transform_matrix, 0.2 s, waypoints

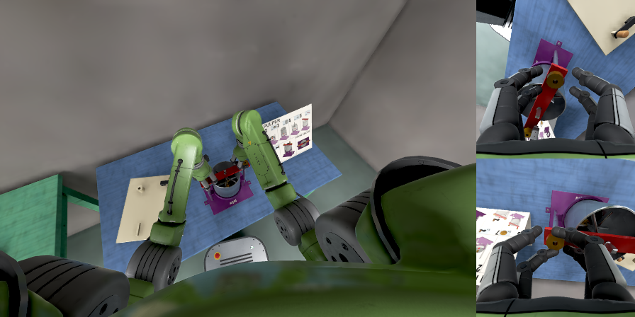R 441 -118 262, 0 -1 -100, -39 92 -1, 13, tips 18 -28 147, 18 2 140, -18 20 144, -18 -2 140. L 394 63 271, 0 -1 -100, 79 61 0, 45, tips 18 33 147, 18 -28 148, -18 -31 146, -18 33 147. Base. Camera 98 -16 905, 50 -10 -86, -21 -98 0
right matrix: -0.921 -0.391 0.001 0.441 -0.391 0.921 -0.006 -0.118 0.001 -0.006 -1.000 0.262; gripper: 0.013; thumb: 0.018 -0.028 0.147; index: 0.018 0.002 0.140; middle: -0.018 0.020 0.144; ring: -0.018 -0.002 0.140
left matrix: -0.609 0.793 0.000 0.394 0.793 0.609 -0.008 0.063 -0.007 -0.005 -1.000 0.271; gripper: 0.045; thumb: 0.018 0.033 0.147; index: 0.018 -0.028 0.148; middle: -0.018 -0.031 0.146; ring: -0.018 0.033 0.147
base: 0.000 0.000 0.000

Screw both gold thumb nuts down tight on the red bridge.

right matrix: -0.947 -0.321 -0.001 0.443 -0.321 0.947 -0.006 -0.116 0.003 -0.005 -1.000 0.276; gripper: 0.059; index: 0.018 0.049 0.146; middle: -0.018 0.032 0.147; ring: -0.018 -0.047 0.147
left matrix: -0.740 0.673 -0.003 0.395 0.673 0.740 0.002 0.066 0.004 0.000 -1.000 0.268; gripper: 0.041; thumb: 0.018 0.028 0.146; index: 0.018 -0.029 0.148; middle: -0.018 -0.030 0.146; ring: -0.018 0.029 0.147
